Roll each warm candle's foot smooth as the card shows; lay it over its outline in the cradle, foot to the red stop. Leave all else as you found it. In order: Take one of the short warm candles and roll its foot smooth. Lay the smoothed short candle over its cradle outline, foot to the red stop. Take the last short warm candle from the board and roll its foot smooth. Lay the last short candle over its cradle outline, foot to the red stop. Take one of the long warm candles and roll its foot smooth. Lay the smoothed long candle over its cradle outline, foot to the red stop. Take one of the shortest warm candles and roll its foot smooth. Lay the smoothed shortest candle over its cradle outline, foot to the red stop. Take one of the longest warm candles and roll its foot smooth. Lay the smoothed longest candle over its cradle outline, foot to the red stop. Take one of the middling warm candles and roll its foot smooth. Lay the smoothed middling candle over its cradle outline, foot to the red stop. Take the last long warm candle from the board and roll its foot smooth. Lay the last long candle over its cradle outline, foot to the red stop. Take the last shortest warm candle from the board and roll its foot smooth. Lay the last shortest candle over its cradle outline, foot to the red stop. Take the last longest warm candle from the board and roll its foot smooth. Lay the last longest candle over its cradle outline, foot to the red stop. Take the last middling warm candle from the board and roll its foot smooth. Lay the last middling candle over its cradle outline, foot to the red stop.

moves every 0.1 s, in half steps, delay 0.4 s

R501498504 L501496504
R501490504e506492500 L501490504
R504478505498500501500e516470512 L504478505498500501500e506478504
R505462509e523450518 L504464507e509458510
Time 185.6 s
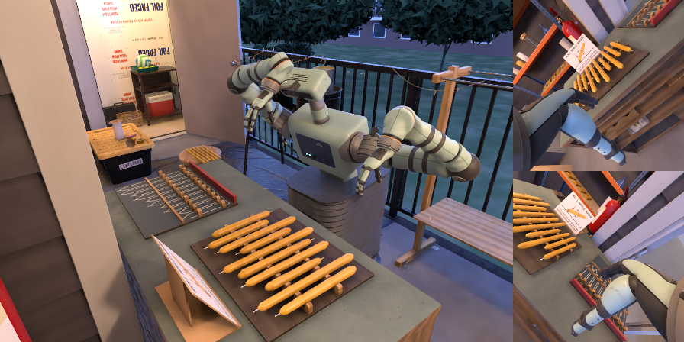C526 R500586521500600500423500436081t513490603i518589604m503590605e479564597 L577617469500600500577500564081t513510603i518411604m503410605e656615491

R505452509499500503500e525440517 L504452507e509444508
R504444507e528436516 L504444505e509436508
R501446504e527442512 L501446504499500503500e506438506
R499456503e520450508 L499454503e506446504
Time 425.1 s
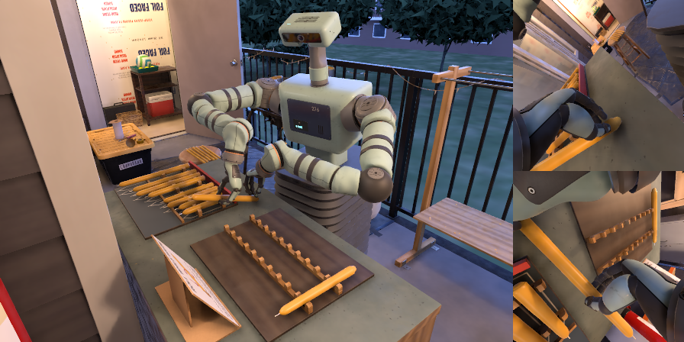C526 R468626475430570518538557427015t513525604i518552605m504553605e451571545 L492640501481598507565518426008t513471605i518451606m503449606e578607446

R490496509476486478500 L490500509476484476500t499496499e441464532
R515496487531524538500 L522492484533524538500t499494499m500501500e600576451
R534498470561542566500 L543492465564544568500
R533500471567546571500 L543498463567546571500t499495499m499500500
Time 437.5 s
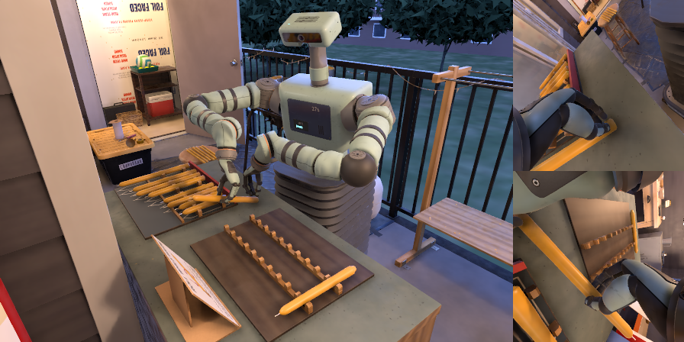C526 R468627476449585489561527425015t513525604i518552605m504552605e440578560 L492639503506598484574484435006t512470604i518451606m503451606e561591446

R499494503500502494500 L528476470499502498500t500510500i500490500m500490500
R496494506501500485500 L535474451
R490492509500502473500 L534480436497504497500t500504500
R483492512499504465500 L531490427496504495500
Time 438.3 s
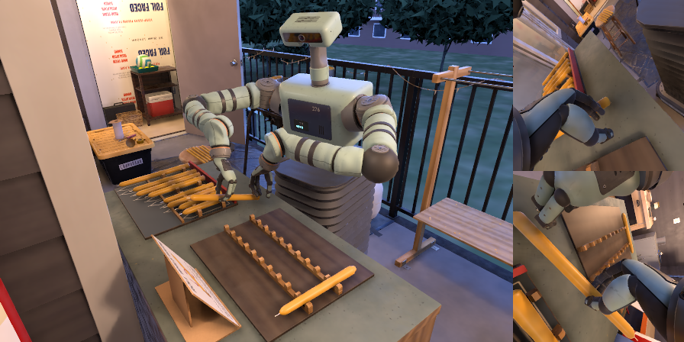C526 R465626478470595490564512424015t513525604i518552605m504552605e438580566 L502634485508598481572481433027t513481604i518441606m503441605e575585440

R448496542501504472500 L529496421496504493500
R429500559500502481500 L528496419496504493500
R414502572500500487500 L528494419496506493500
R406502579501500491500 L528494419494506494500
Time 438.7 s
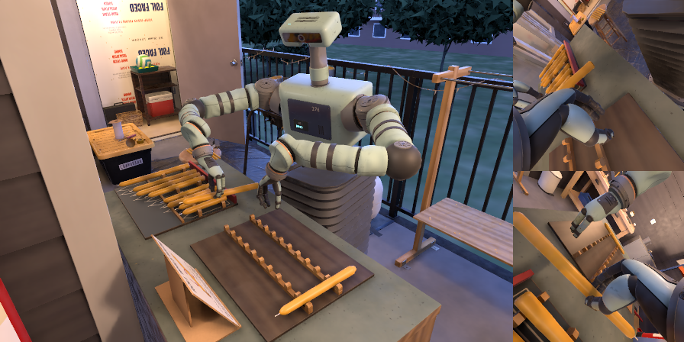C526 R459625483499600491562493422015t513525604i518552605m504552605e435586574 L508633466512597479568477430028t513481604i518441606m503441606e586583439

R404502581500500494500 L529496421494506494500
R404502580500500494500 L529496421496504493500
R404502580503502495500 L530496419496504495500
R404504580503502495500 L530496419496506495500
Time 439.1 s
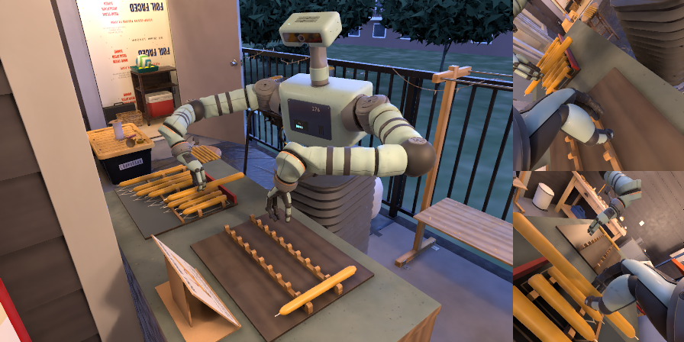C526 R442626496508599491561488422015t513525604i518552605m504553605e433588589 L514633450515596476564472429028t513481604i518441606m503441606e593580438

R408504578503500495500 L528496419496506493500
R412502573501500496500 L528496419494506494500
R424502565501500497500e500512487 L529496421494506494500
R434504557501500497500e503522476 L529496421494504494500
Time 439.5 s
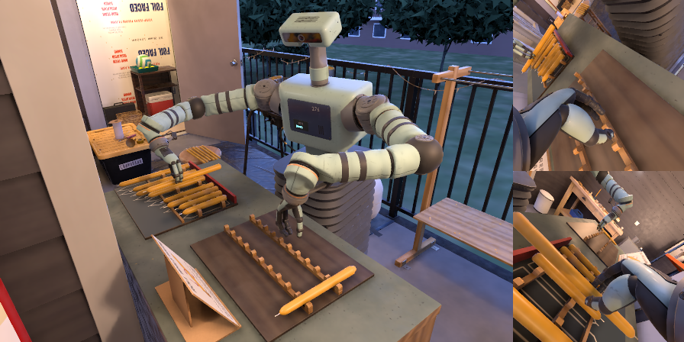C526 R421627514513599490559484421015t513525604i518552605m504553605e432589600 L520632432518595473560468427028t513481604i518441606m503441606e596580438

R444506548e502520466 L529496421496504495500
R452506541e502512461 L527496426496506495500
R466504530504500501500e500502462 L520496445494504496500
R481502519504500499500e500496466 L514496466495502497500
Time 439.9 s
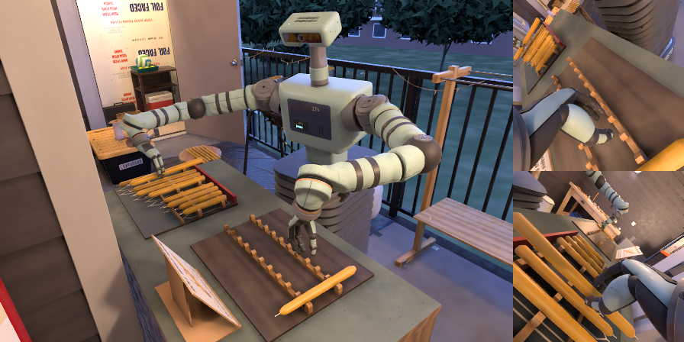C526 R403628528517598489559481421015t513525604i518552605m504553605e433591599 L527632413521593469555463425028t513481604i518441606m503441606e594580438

R495500510e501498477 L508496485
R501496504
hold
hold
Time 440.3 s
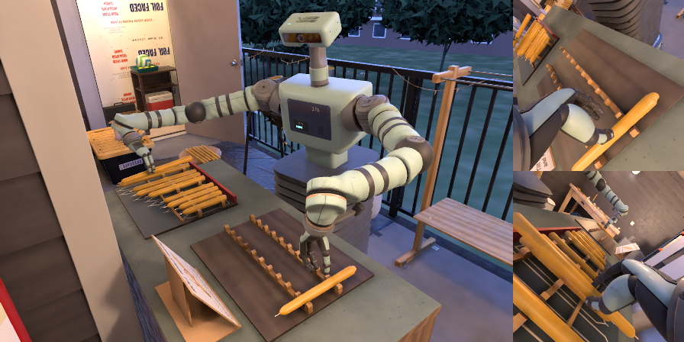C526 R394630535518598490558482421015t513525604i518552605m504553605e433592594 L531632400523592467552460424028t513481604i518441606m503441606e590580438

hold
Rt503520493m500494498
R503496503 L501496502
R501496504 L497496505
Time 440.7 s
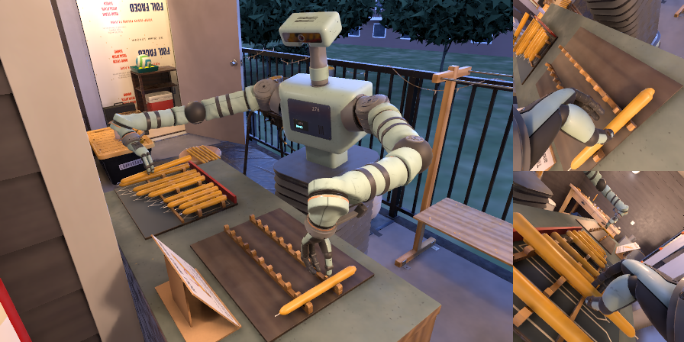C526 R394630536517598491558482421015t513525604i518552605m504553605e433592593 L531632400523591466552459425028t513481604i518441606m503441606e590580438

R501496504
hold
hold
R503504503499502503500 L504510499
R504514505497504505500 L507522496
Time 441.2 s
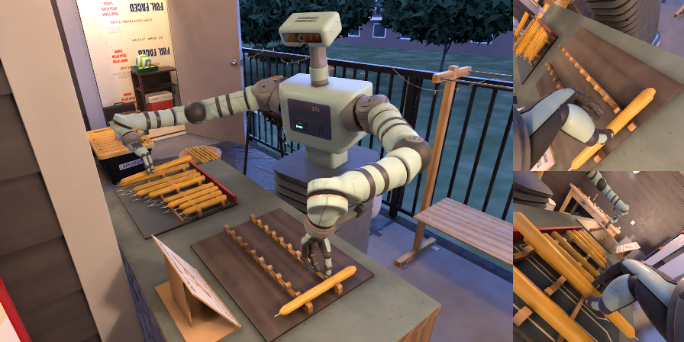C526 R394630536517598491558482421015t513525604i518552605m504553605e433592593 L531632400523591466552459425028t513481604i518441606m503441606e589580438

R504522507496504508500e505528515 L508528493
R502526508494504508500e507532515 L508528491
R502524506 L506520494
R503518503499502503500 L505512496
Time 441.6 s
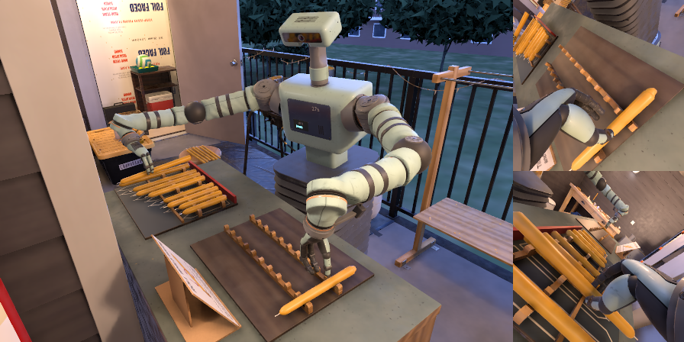C526 R394632536515598490558483420015t514525604i518552605m504553605e433594595 L531635399523591466552459425028t513481604i518441606m503441606e589581438

R503508501
R503502501
R504500501
hold
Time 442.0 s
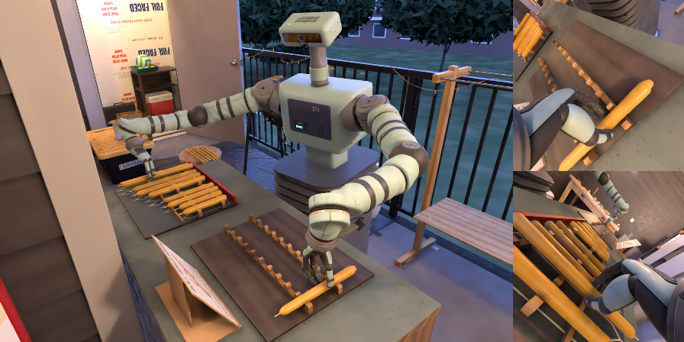C526 R393637537512598487557483419015t514525604i518552605m504553605e434599598 L532639398523591466552459425028t513481604i518441606m503441606e588584439

hold
hold
Rt501510497i499494498m500497499 L504498501t500495500i500506500m500506500
R503494501t501500500i500499500m500499500 L505498503
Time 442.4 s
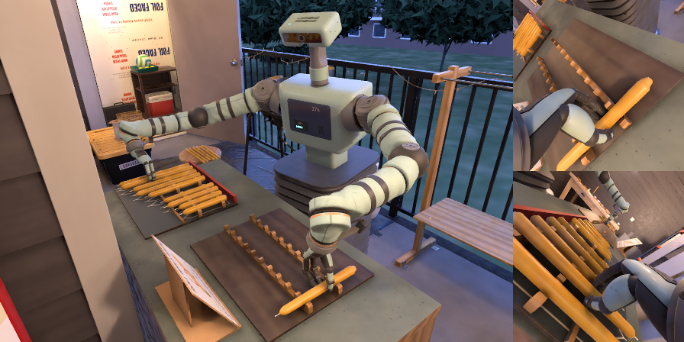C526 R393638537511599487556483419015t514525604i518552605m504553605e435599598 L532640397523591466552459425028t513481604i518441606m503441606e588584439

Rt500499500i500501500m500501500 L505496503t500495500i500506500m500506500
R503492501t500499500i500502500m500502500 Lt500496500i500505500m500505500
R503488503t500499500i500502500m500503500 Lt500497499i500503499m500502499
R501482504t500497500i500504500m500504500 L505498503t501489497i499507497m501503498
R499472504 Lt502482494i499511496m501505497
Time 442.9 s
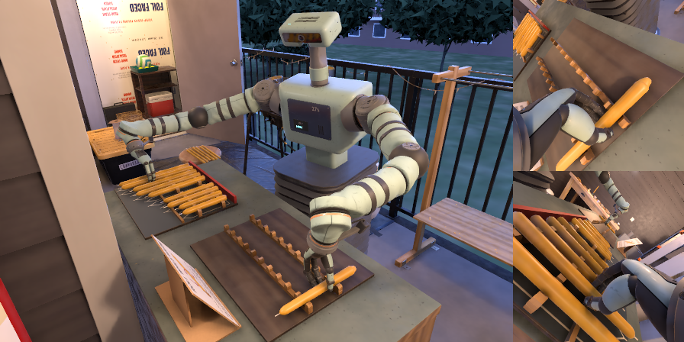C526 R393638537511599487556483419018t514523605i518553606m503553606e434599598 L533640397523591466552459425019t513477605i518446606m503446606e589584439

R501462504t499498500 L504494501t502480493i499512495m501506497
R514460498501500502500 L503488501i500513495m500507497
R529464486500500506500 L501480504
R550470471502498512500i499500500 L502468506
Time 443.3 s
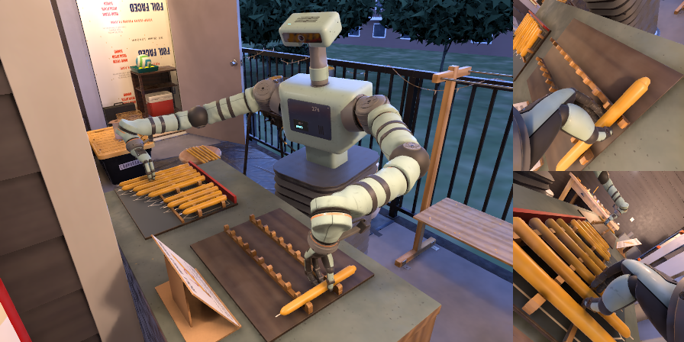C526 R393636537511599487556483419022t513522605i518556605m503557605e434598598 L533640397523591466552459425016t513476604i518448605m503447605e589584439

R569474459502496514500 L499460511
R579476451503496516500 L486462530502498506500
R580478449503498516500 L471470554504498511500
R580476449503498516500 L456480579504498518500
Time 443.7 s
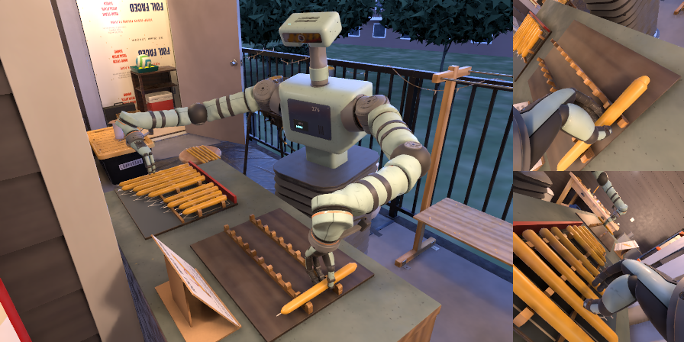C526 R397628535507599487557486419024t513521605i518558605m503558605e434597604 L533637398523591466552459425015t513475604i518448605m503447605e590582438

R582476448503496516500 L445486598505496522500
R582478448501496516500 L443490605505496523500
R580480449501496516500 L442490607507496523500
R580482449503496516500 L441490610507496523500
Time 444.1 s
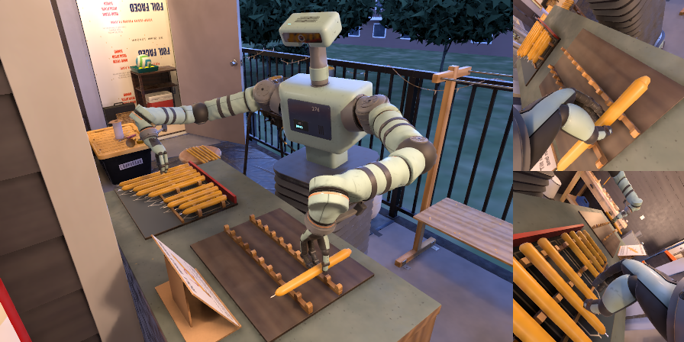C526 R415623522493599491560497420025t513521605i517558605m503558605e434597606 L526630409516593468556465425015t513475604i519448605m503447605e594580438

R580484449503496516500 L440490608506494525500
R576484444503496516500 L440492608506496525500
R571482439503496516500 L440490608507496523500
R570482437503496516500 L442490607507496523500
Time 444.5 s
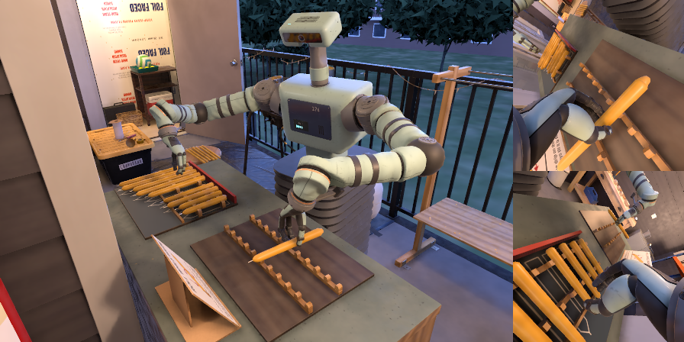C526 R433619511480598494562508422025t513521605i517558605m503558605e433595599 L513629432501596472563477426015t513475604i519448605m503447605e596582439

R571482441503498516500 L443494605505496523500
R573484445501498516500 L449498594504498520500
R574490449501496516500e525490421 L454500584505498515500
R567498459502498512500e526498433 L458502577504498511500
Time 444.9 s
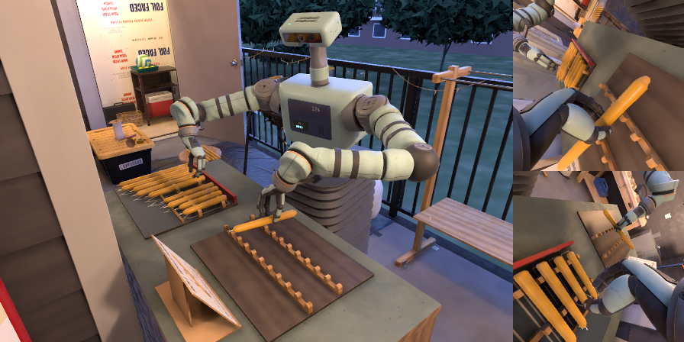C526 R449616497468595496563518424025t513521605i517558605m503558605e434591583 L499627456485596475568492428015t513475604i519448605m503447605e592586439

R557506469500498506500 L461504574501498510500
R550512478 L463506569501498508500
R543514484 L466506564502500508500
R530510488 L474504548502500506500
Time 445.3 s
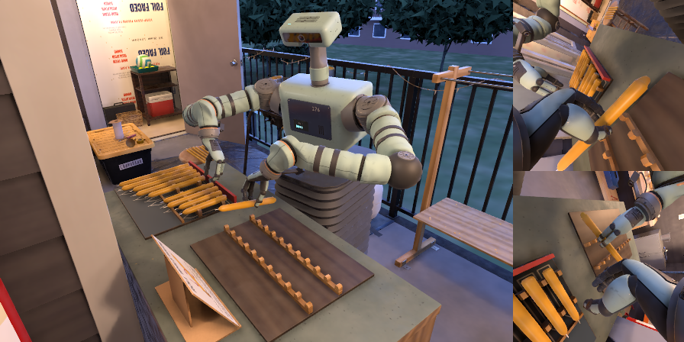C526 R464614485457590497561527426025t513521605i517558605m503558605e439588566 L488628474475594478570502429015t513475604i519448605m503447605e581592440

R521506493 L485500530501500504500
R512502498 L493498517
L500498506501500502500
hold
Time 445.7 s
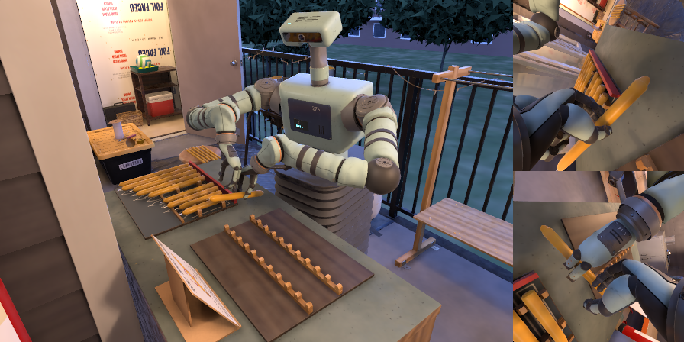C526 R473617481456590497562528426025t513521605i517558605m503558605e442589559 L480630487471593478571506430015t513475604i519448605m503447605e571596444

R501496502
L501496502
hold
hold
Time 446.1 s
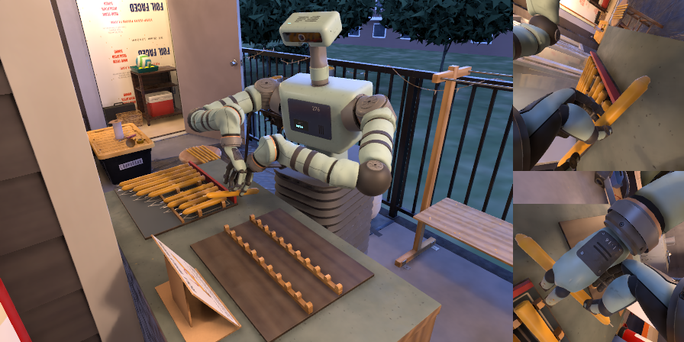C526 R474618480456590497562527426025t513521605i517558605m503558605e443590558 L479630489470593479571507430015t513475604i519448605m503447605e570597444

R499496503
hold
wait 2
R500510500506504506500t500498500i500503500m500503500
R497522499512506511500
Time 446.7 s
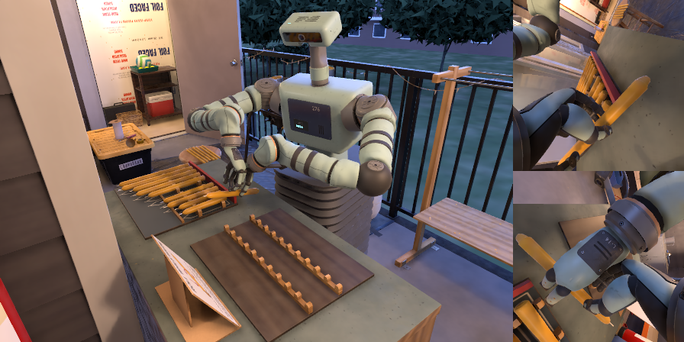C526 R474618480456590496562527426025t513521605i517558605m503558605e443589559 L479630489469593479571507430015t513475604i519448605m503447605e570597444

R494524500511504509500i500502500m500502500
R492522501506502504500
R492518502
R495510504501500502500
